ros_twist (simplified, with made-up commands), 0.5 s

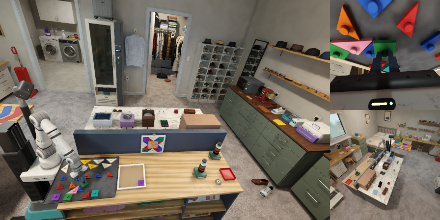R 417 -272 50, 26 -27 -93, 73 68 1, 14. Base. Camera 801 -1061 1255, 20 83 -53, 98 -16 13

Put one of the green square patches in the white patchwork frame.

twist: {linear: {x: 0.171, y: 0.050, z: 0.060}, angular: {x: 0.00, y: 0.02, z: 0.47}}
gripper: {position: 0.000}
cmd_vel: {linear: {x: 0.000, y: 0.000}, angular: {z: 0.000}}
